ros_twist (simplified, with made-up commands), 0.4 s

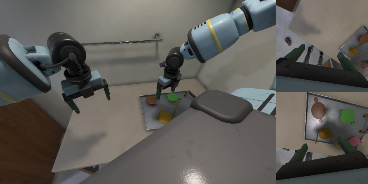R 373 -387 997, 0 0 -100, 0 -100 0, 100. L 431 -32 1092, 0 0 -100, 0 -100 0, 110. Base. Camera 126 -45 1407, 59 -38 -71, -54 -84 0

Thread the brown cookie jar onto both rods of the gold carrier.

right_twist: {linear: {x: 0.160, y: -0.015, z: -0.164}, angular: {x: 0.00, y: 0.00, z: 0.00}}
right_gripper: {position: 0.100}
left_twist: {linear: {x: 0.000, y: 0.000, z: 0.000}, angular: {x: 0.00, y: 0.00, z: 0.00}}
left_gripper: {position: 0.110}
cmd_vel: {linear: {x: 0.000, y: 0.000}, angular: {z: 0.000}}
